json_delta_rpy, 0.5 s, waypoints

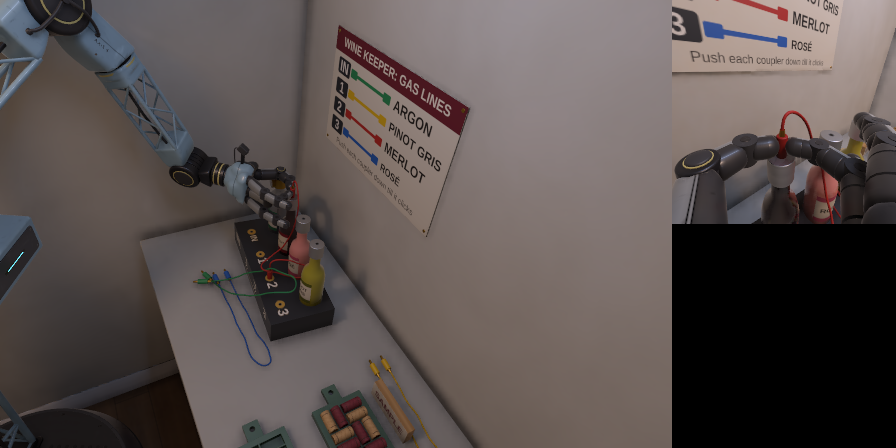R 670 485 278, 98 -19 -6, -19 -98 -2, 6, tips 0 -18 157, 30 94 176, 0 12 160, -30 95 176. Base. Camera 677 -432 942, 10 76 -64, 99 -3 12

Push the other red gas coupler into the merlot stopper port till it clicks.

{"arm": {"position": {"x": 0.3, "y": -0.2, "z": -1.4}, "rotation": {"roll": 0.1, "pitch": 0.5, "yaw": 0.0}, "grip": 0.13, "thumb": {"thumb_x": 0.0, "thumb_y": -8.7, "thumb_z": 0.9}, "index": {"index_x": 0.0, "index_y": 10.0, "index_z": -5.0}, "middle": {"middle_x": 0.0, "middle_y": 10.1, "middle_z": 0.0}, "ring": {"ring_x": 0.0, "ring_y": 10.0, "ring_z": -5.0}}, "base": {"forward": 0.2, "left": 0.0, "turn_left": 0.0}}
